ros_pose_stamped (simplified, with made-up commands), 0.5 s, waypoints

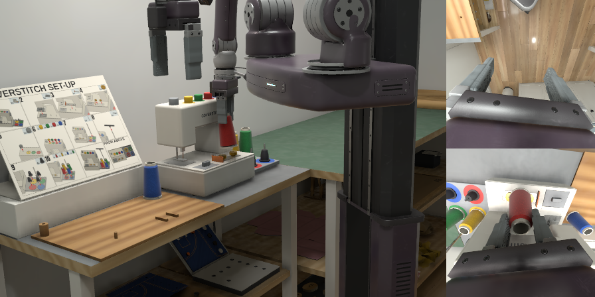R 95 -498 212, 2 0 -100, 61 79 1, 42. L 374 181 433, 0 0 -100, -40 92 0, 94. Base. Camera 582 1254 537, -26 -94 -23, -96 27 -3
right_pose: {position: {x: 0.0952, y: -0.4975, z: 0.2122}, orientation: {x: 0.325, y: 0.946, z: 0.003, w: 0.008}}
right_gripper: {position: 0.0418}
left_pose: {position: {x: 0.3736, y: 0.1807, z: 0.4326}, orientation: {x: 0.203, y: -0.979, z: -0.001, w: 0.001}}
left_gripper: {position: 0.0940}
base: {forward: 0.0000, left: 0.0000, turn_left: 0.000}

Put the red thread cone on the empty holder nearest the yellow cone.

right_pose: {position: {x: -0.0268, y: -0.6149, z: 0.1757}, orientation: {x: 0.289, y: 0.955, z: -0.021, w: 0.069}}
right_gripper: {position: 0.0364}
left_pose: {position: {x: 0.3728, y: 0.1803, z: 0.4329}, orientation: {x: 0.203, y: -0.979, z: -0.001, w: 0.001}}
base: {forward: -0.0001, left: 0.0000, turn_left: 0.000}
